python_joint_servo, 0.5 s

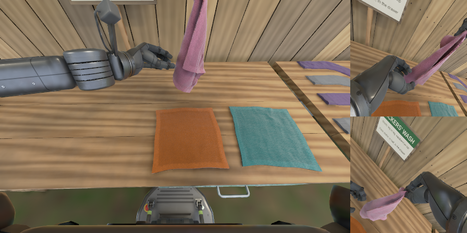R joints 126 27 -69 81 79 -85 36, 569 -77 1221, 22 8 -97, 91 34 24, 0, tips 16 43 124, 22 53 126, 7 44 123, -13 47 122, -27 49 109. L joints 114 49 -95 128 39 -46 146, 504 18 1054, 24 -87 -43, -96 -26 0, 29, tips 15 -25 124, 21 -69 125, 4 -69 125, -12 -70 121, -28 -72 109. Torso joints 193. Base. Head 0 47. Camera 145 0 1264, 56 0 -83, 0 -100 0
right.servo_j([2.193, 0.477, -1.203, 1.412, 1.387, -1.486, 0.624])
right.gripper.move(0.000)
right.move_thumb(0.016, 0.043, 0.124)
right.move_index(0.022, 0.053, 0.126)
right.move_middle(0.007, 0.044, 0.123)
right.move_ring(-0.013, 0.047, 0.122)
right.move_little(-0.027, 0.049, 0.109)
left.servo_j([1.997, 0.860, -1.664, 2.239, 0.683, -0.811, 2.543])
left.gripper.move(0.029)
left.move_thumb(0.015, -0.025, 0.124)
left.move_index(0.021, -0.069, 0.125)
left.move_middle(0.004, -0.069, 0.125)
left.move_ring(-0.012, -0.070, 0.121)
left.move_little(-0.028, -0.072, 0.109)
torso.move(0.193)
base.move(0.000, 0.000, 0.000)
head.move(-0.001, 0.822)

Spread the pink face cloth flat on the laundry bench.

right.servo_j([2.194, 0.477, -1.203, 1.412, 1.387, -1.486, 0.625])
right.move_thumb(0.020, 0.082, 0.101)
right.move_index(0.018, 0.026, 0.113)
right.move_middle(0.005, 0.039, 0.119)
right.move_ring(-0.013, 0.046, 0.122)
left.servo_j([1.960, 0.762, -1.637, 2.224, 0.630, -0.885, 2.601])
head.move(0.001, 0.821)
